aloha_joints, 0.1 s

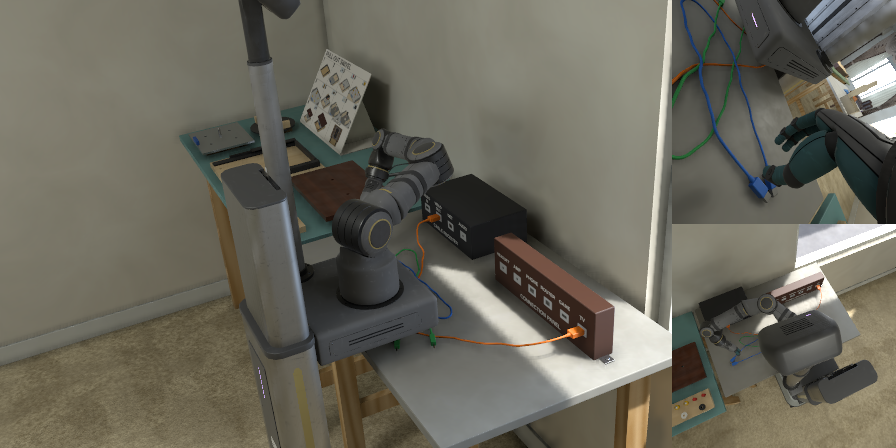R joints -20 80 75 73 -41 96 -125, 226 372 93, -5 6 -100, -84 -54 1, 30, tips 13 18 105, 20 60 105, 5 61 105. Torso joints 573. Base. Camera -466 -1385 1080, 28 84 -46, 92 -38 -12
[-0.355, 1.388, 1.301, 1.282, -0.724, 1.677, -2.182, 0.37, 0.013, 0.018, 0.105, 0.020, 0.060, 0.105, 0.005, 0.061, 0.105, 0.573, 0.000, 0.000, 0.000]

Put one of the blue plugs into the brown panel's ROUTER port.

[-0.528, 1.428, 1.278, 1.103, -0.766, 1.741, -2.294, 0.37, 0.013, 0.018, 0.105, 0.020, 0.060, 0.105, 0.005, 0.061, 0.105, 0.573, 0.000, 0.000, 0.000]
